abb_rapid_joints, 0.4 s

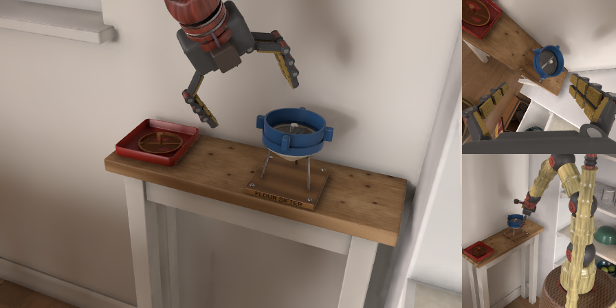R joints 33 8 39 96 2 2 118, 590 -360 218, 48 -31 -82, 33 -80 50, 132. Torso joints 276. Camera -123 -457 538, 85 15 -50, 19 -98 3
MoveAbsJ [32.8,7.5,39.1,96.4,2.3,1.7,117.5], vmax, fine, tool0;
g_MoveTo 132.0;
Set_torso [276.5];

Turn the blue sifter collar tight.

Stop;
